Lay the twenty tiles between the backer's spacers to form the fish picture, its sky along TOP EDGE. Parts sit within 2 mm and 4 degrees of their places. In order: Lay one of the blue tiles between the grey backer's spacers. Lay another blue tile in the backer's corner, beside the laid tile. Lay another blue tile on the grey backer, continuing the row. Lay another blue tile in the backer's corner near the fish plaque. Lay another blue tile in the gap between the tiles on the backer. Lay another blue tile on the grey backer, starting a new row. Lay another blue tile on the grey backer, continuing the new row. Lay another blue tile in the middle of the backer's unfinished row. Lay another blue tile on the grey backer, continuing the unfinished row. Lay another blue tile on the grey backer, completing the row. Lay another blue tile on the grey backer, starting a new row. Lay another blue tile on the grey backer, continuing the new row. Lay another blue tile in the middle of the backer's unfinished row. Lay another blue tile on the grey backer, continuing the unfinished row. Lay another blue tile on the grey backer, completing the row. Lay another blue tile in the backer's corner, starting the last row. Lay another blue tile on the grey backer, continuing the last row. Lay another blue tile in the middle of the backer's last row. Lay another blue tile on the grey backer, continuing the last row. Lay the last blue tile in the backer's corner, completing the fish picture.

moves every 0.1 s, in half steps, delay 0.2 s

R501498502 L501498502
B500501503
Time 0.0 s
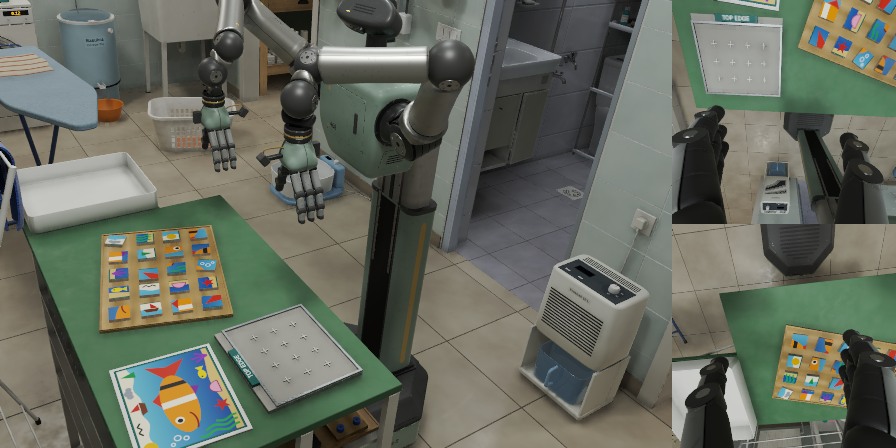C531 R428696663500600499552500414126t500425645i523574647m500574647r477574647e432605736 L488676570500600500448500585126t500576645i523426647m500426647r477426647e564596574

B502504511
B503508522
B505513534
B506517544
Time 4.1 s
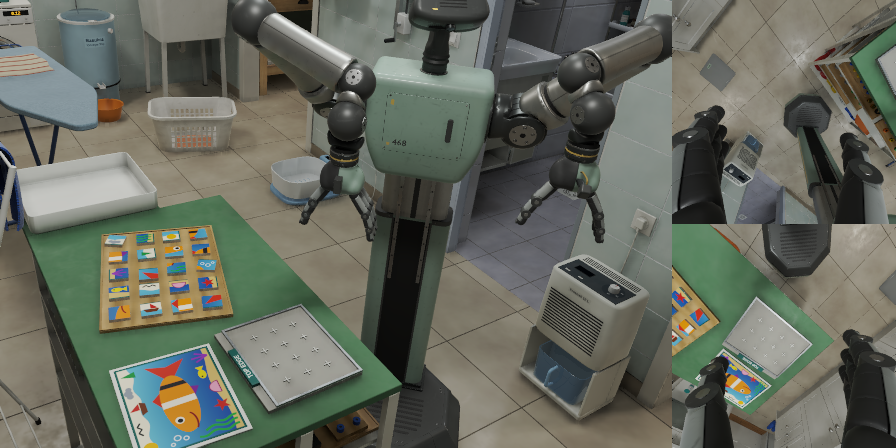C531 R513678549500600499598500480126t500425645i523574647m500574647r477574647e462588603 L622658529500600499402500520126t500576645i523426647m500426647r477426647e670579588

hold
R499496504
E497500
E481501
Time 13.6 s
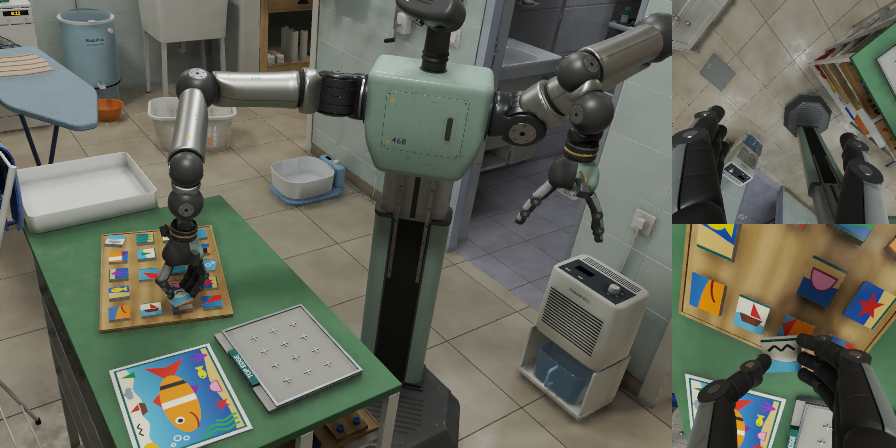C531 R426735555490599496566510574029t500476645i523523646m500523646r477523646e425637629 L621658529500600500402500520126t500576645i523426647m500426647r477426647e670579588

R599496417503434502500
R601498418502432501500
R599500420502434501500e563488408
R598502419503434502500e575488406
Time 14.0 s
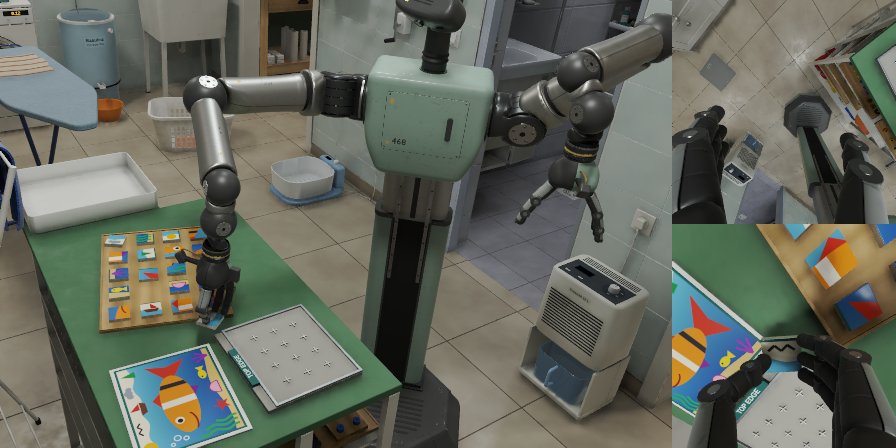C531 R447735537491599494521508597029t500476645i523523646m500523646r477523646e433635608 L622658529500600499402500520126t500576645i523426647m500426647r477426647e670579588

R596502417502434504500e582496409
R590508425500438503500
R579510437500446503500 L500498503
R559508452499460502500
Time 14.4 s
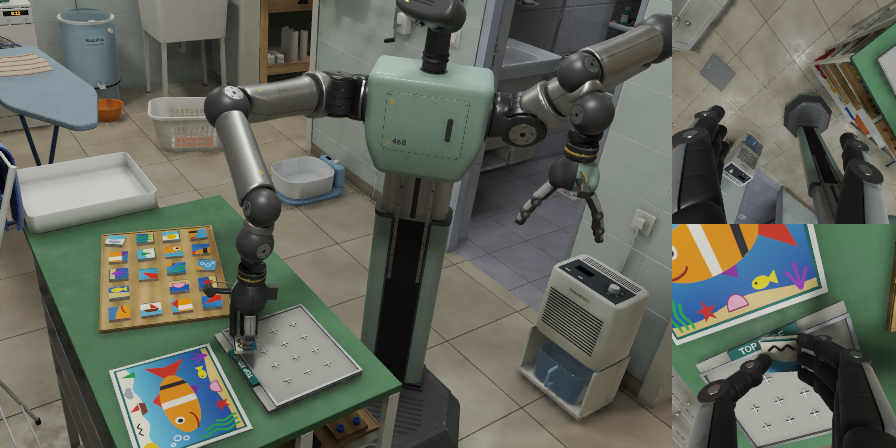C531 R469736518493599492472505596029t500476645i523523646m500523646r477523646e449633589 L622658529500600499402500520126t500576645i523426647m500426647r477426647e670579588

R540506468499472502500
R521504483499484502500
R509502495498494499500
R503500500498498499500
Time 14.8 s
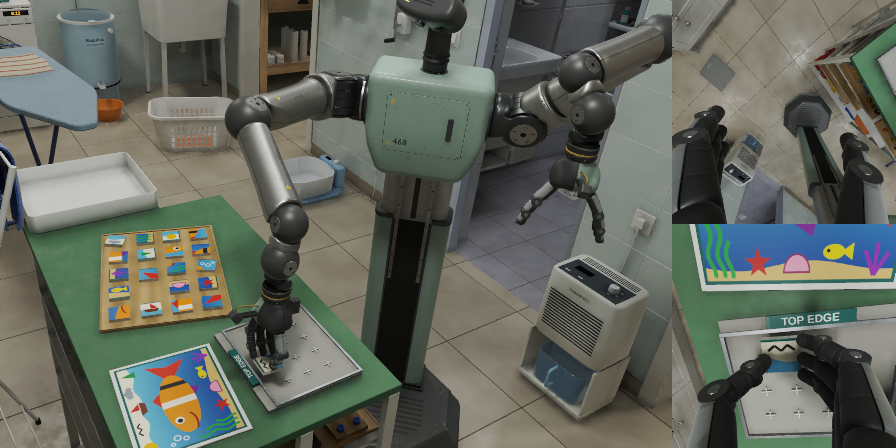C531 R481738508493599491446504584029t500476645i523523646m500523646r477523646e461634579 L622658529500600500402500520126t500576645i523426647m500426647r477426647e670579588

hold
hold
R500498503500500500500
hold
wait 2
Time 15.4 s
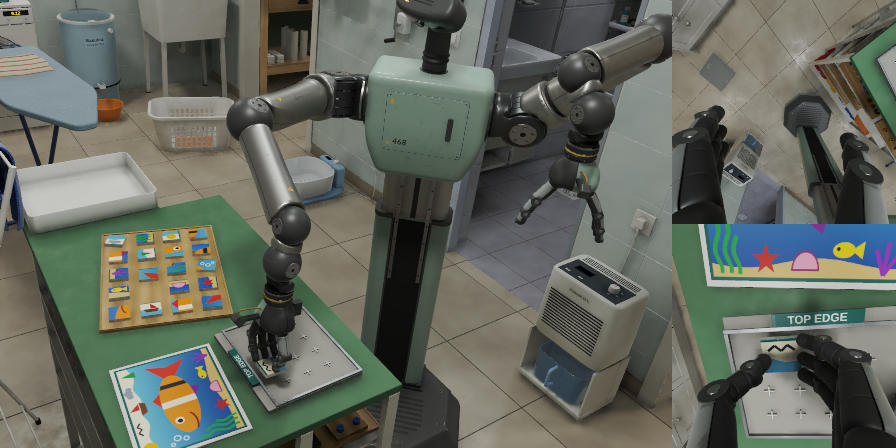C531 R482739508494599490445505583029t500476645i523523646m500523646r477523646e462635578 L622658529500600500402500520126t500576645i523426647m500426647r477426647e670579588

hold
R498498503
R496498505
hold
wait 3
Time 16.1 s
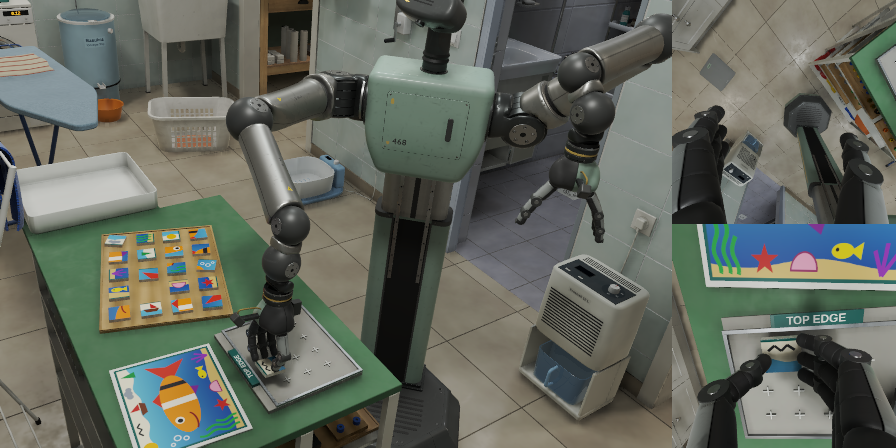C531 R481739508494599490445505583029t500476645i523523646m500523646r477523646e462634578 L622658529500600500402500520126t500576645i523426647m500426647r477426647e670579588

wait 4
R498508496511500506500
R500518490520502510500
R505516491
R504512498
R500504503500500500500
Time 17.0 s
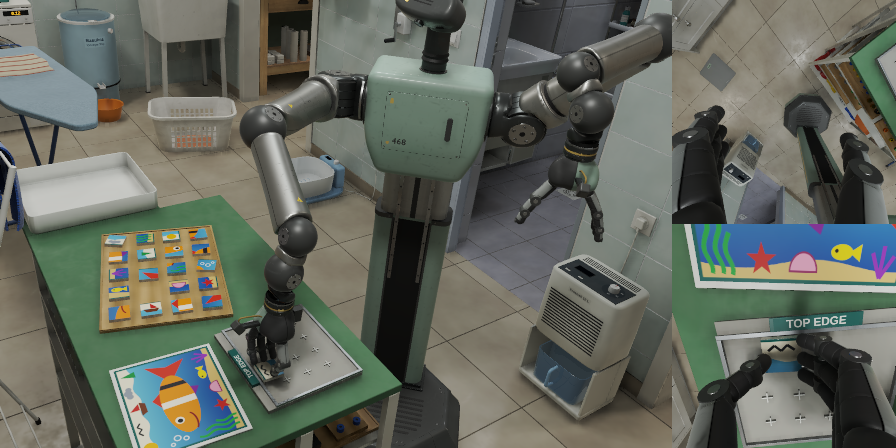C531 R481741507490599498445496584029t500476645i523523646m500523646r477523646e470637573 L621658530500600499402500520126t500576645i523426647m500426647r477426647e670579588

R502500504
R503500502
hold
R503500502t500507497i500497499m500497499r500497499
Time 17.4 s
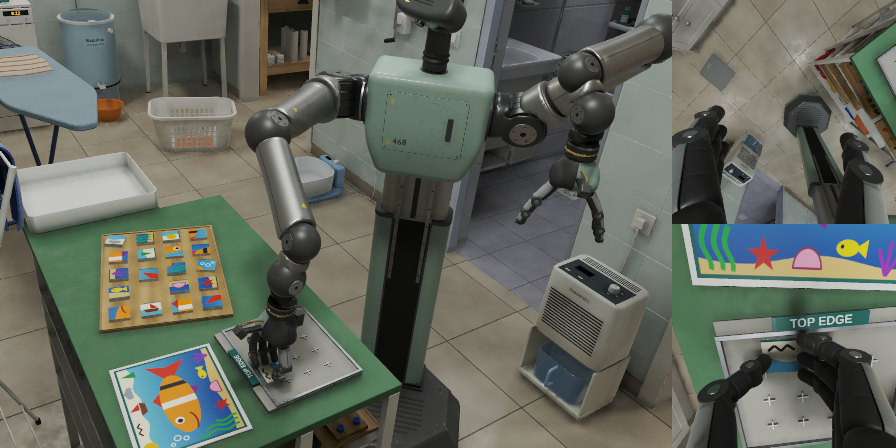C531 R482743506489599499445495584029t500476645i523523646m500523646r477523646e473638572 L622658530500600499402500520126t500576645i523426647m500426647r477426647e670579588

Rt500500499i500501500m500501500r500502500
Rt500495500i500504500m500504500r500504500
Rt500494501i500505501m500505501r500505501
Rt500494501
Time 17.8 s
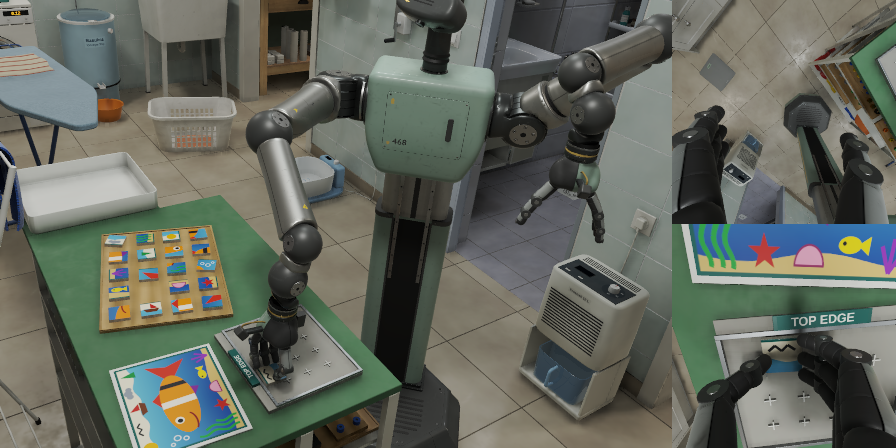C531 R482743506489599499445494584029t500477644i523523646m500523646r477523646e473639572 L622658529500600500402500520126t500576645i523426647m500426647r477426647e670579588

Ri500502500m500502500r500502500
hold
Rt500499500
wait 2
R500486503
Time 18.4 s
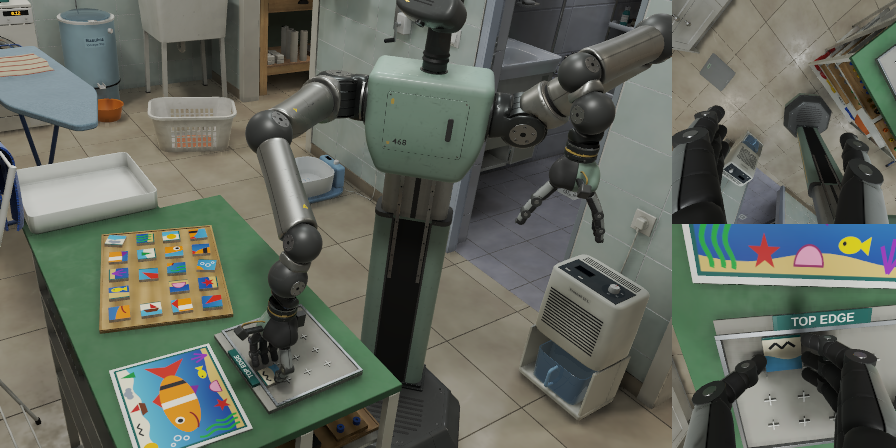C531 R482743506489599499445495584040t500470645i523528646m500528646r477528646e473639572 L622658529500600500402500520126t500576645i523426647m500426647r477426647e670579588

R498474506
R488470519
R478472536500502500500
R463478562500504497500
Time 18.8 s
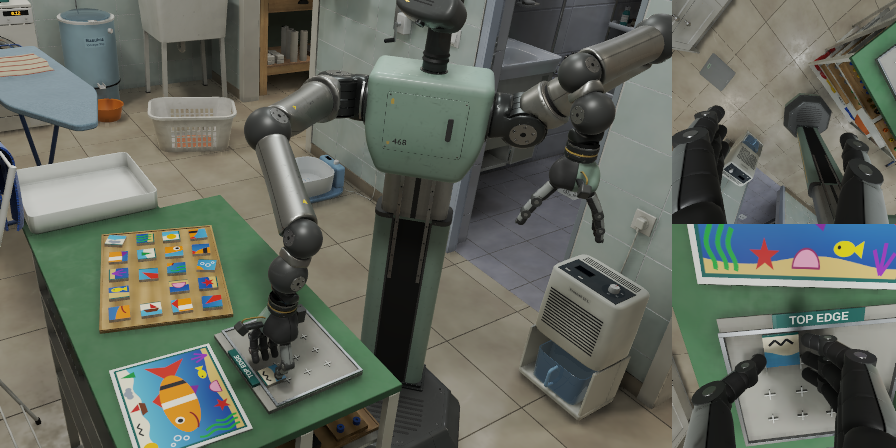C531 R482740507489599499445495584040t500470645i523528646m500528646r477528646e472637572 L622658529500600500402500520126t500576645i523426647m500426647r477426647e670579588

R448484584498506496500
R438492601498506496500
R434496608498506496500
R433498610498506496500
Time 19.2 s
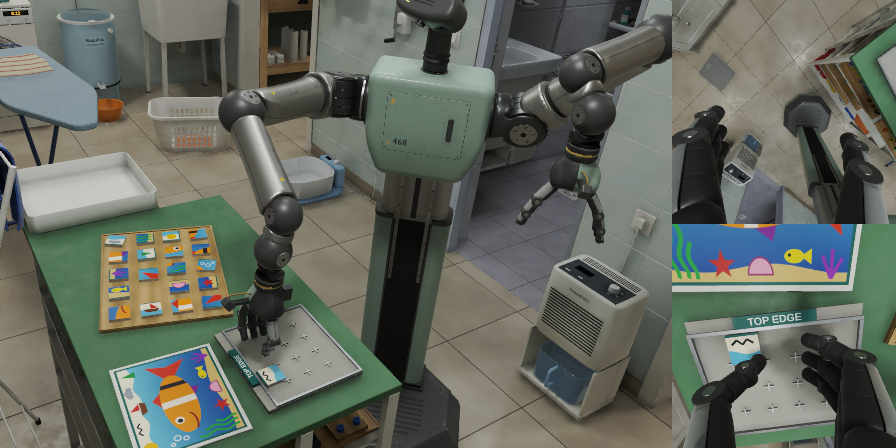C531 R473736521491600498448496585040t500470645i523528646m500528646r477528646e457632582 L622658529500600500402500520126t500576645i523426647m500426647r477426647e670579588

R434498608498506496500e423494600
R434498608498506496500
R437498608499506494500e435518617
R436498610501506496500e442530625
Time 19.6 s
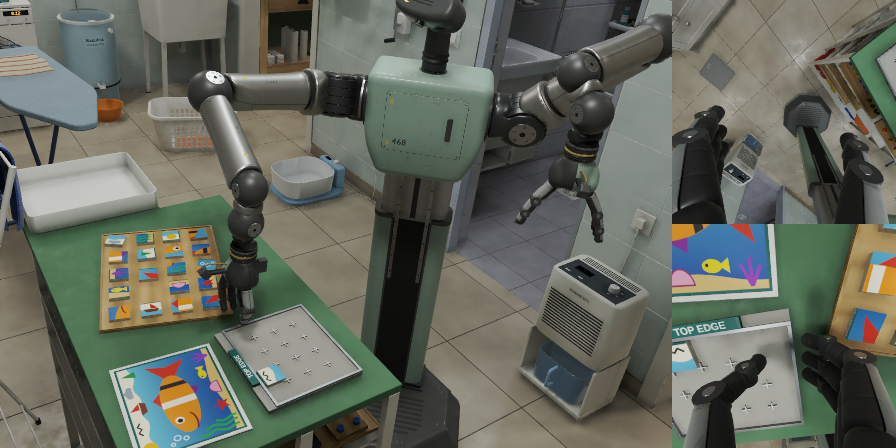C531 R458736545493600497452500588040t500470645i523528646m500528646r477528646e437630603 L622658529500600500402500520126t500576645i523426647m500426647r477426647e670579588

R433498610500506497500
R434498608497506498500
R434500608498508496500
R436498610498508496500
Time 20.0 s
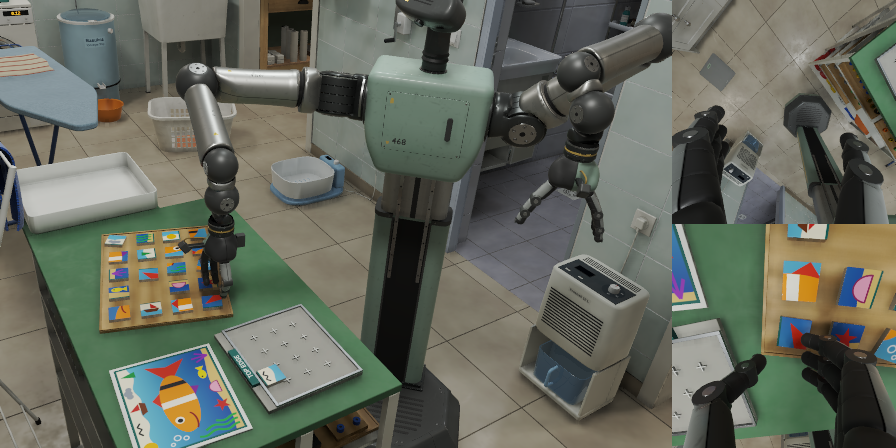C531 R444736568496600495456503590040t500470645i523528646m500528646r477528646e424635631 L621658529500600500402500520126t500576645i523426647m500426647r477426647e670579588

R437498608498506496500
R437500608498506496500e517538626
R437500608498506499500e527520616
R435498611498506499500e531494604
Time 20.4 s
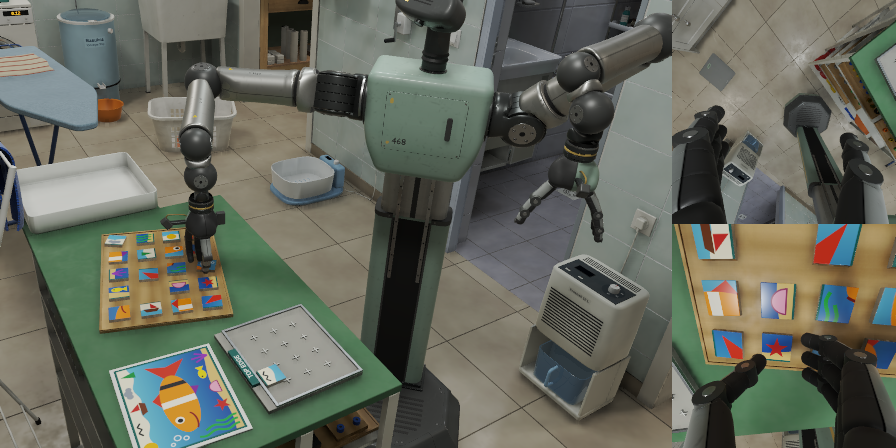C531 R429736591500600493461506592040t500470645i523528646m500528646r477528646e423645663 L621658530500600500402500520126t500576645i523426647m500426647r477426647e670579588

R434498608497506498500e534474594
R436500607498508496500e534456577
R436504607497508498500e536460565
R442512599497506498500
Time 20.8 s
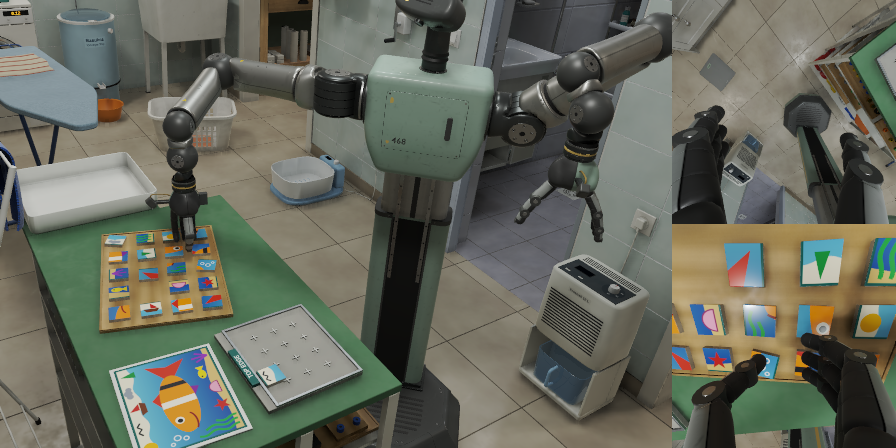C531 R415736615502600491465509593040t500470645i523528646m500528646r477528646e430645687 L621658530500600500402500520126t500576645i523426647m500426647r477426647e670579588

R450518588498504499500
R463518565498504499500
R475514546
R488508526
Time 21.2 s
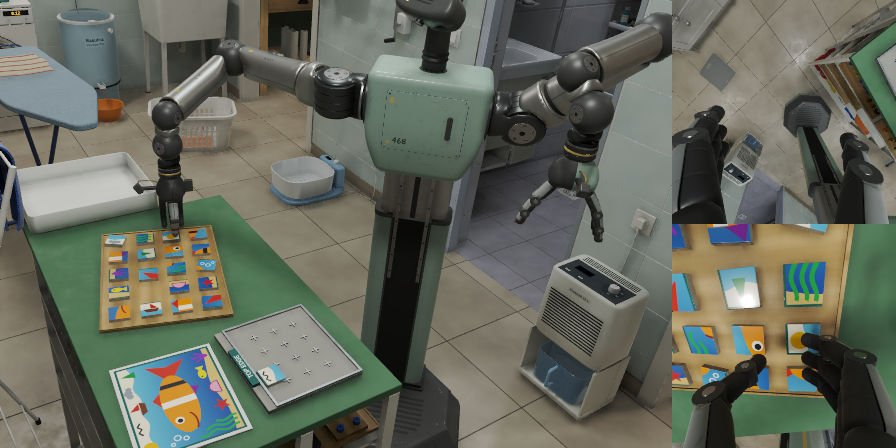C531 R402739636503599489469511595040t500470645i523528646m500528646r477528646e436638699 L621658530500600499402500520126t500576645i523426647m500426647r477426647e670579588

R496504512
hold
hold
hold
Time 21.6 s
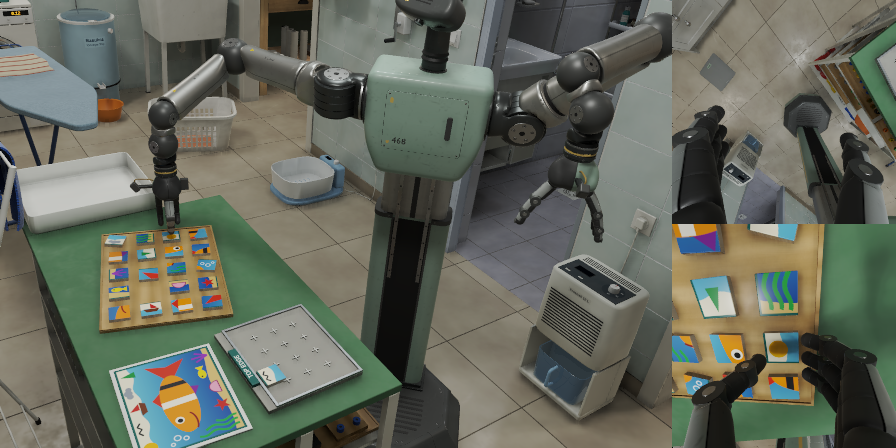C531 R399741640503599489470512595040t500470645i523528646m500528646r477528646e438638701 L621658529500600500402500520126t500576645i523426647m500426647r477426647e670579588

hold
hold
R504498501
R506498499
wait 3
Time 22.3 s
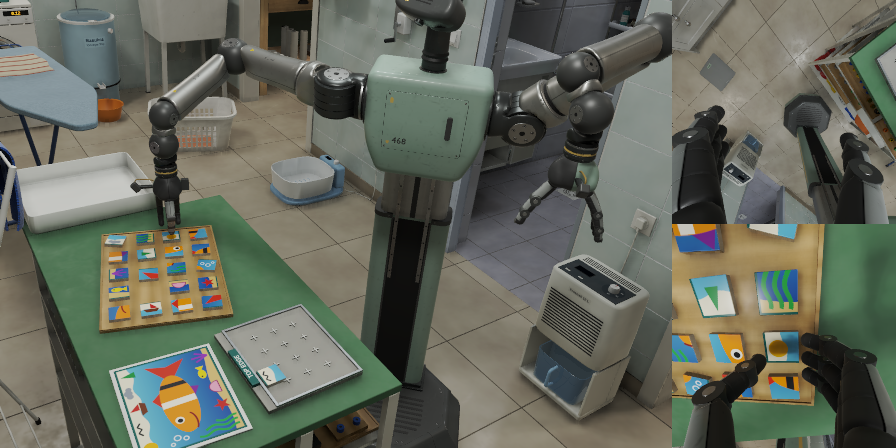C531 R399742640503599489470511595040t500470645i523528646m500528646r477528646e438638701 L621658529500600499402500520126t500576645i523426647m500426647r477426647e670579588

R500510503497502500500
R499522504496504502500e502510504
R500522503e500512503
R502516501
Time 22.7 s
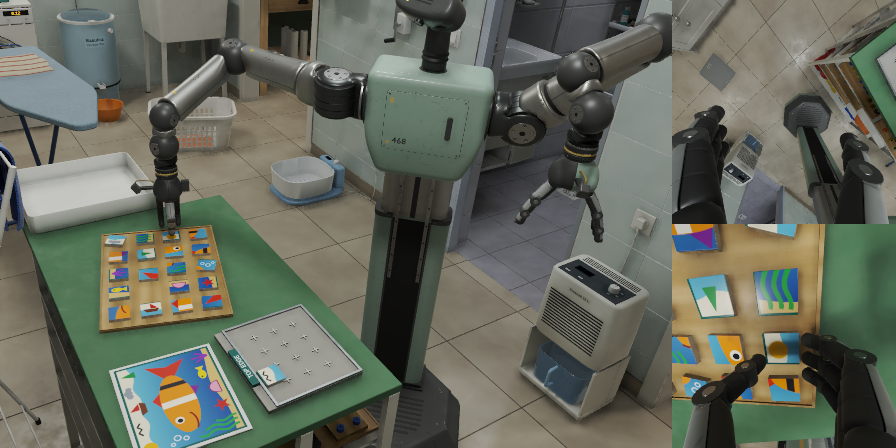C531 R399743640503599489471512595040t500470645i523528646m500528646r477528646e438638701 L621658529500600499402500520126t500576645i523426647m500426647r477426647e670579588

R502510501
R502506501t500502500i500499500m500499500r500499500
Rt500505500i500495500m500495500r500496500
hold
